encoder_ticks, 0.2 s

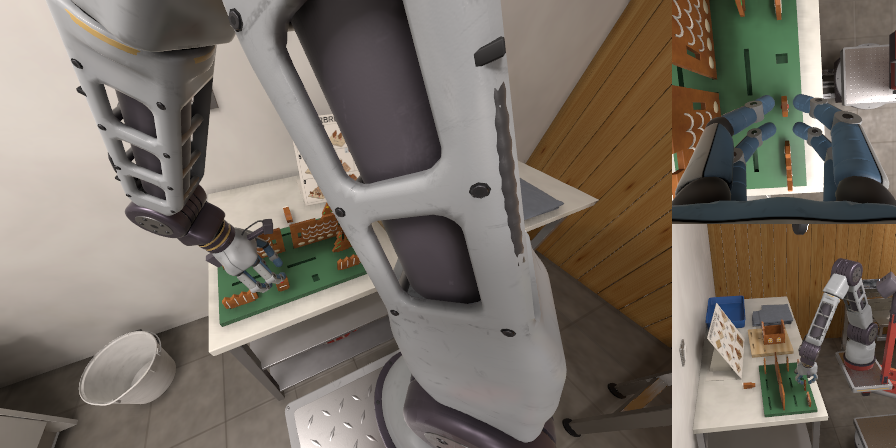R joints -40 22 123 -22 54 -121, 618 183 95, -1 -42 -91, -100 4 0, 20, tips 18 -18 147, 18 18 147, -18 18 147, -18 -18 147. Torso joints 406. Base. Camera 290 159 531, 67 -27 -69, -38 -93 0
1587,2304,3450,1792,2660,674,20,18,-18,147,18,18,147,-18,18,147,-18,-18,147,406,0,0,2048

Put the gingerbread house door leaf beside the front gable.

1577,2315,3447,1792,2652,662,20,18,-18,147,18,18,147,-18,19,147,-18,-17,147,406,0,0,2048
